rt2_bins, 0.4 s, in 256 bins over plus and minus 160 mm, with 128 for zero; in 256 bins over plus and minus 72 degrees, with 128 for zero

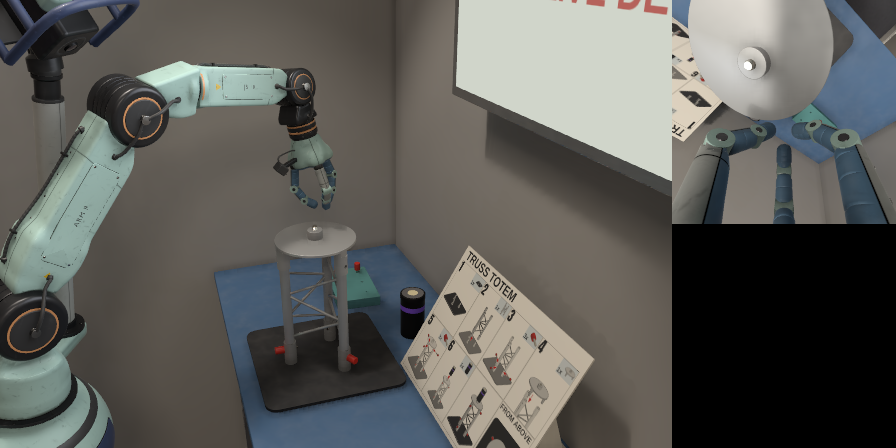R 400 438 347, 20 4 -98, -50 86 -6, 21, tips 0 -19 145, 16 9 144, -16 9 144. Base. Camera 622 -834 858, -14 91 -40, 99 13 -4

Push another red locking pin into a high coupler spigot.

0 128 201 83 141 113 115 204 128 121 131 136 132 132 119 133 132 128 128 128
